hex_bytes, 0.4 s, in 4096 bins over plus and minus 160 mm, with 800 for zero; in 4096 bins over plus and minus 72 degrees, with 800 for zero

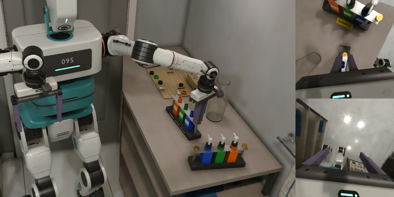R -297 831 956, 0 100 0, -87 0 -49, 128. L 322 979 1225, 0 100 0, -74 0 -67, 20. Base. Camera 1088, 6 58 81, 100 -10 0

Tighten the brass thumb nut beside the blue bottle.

8008008008008008000007FF7FF8048027FED55EC1800800800
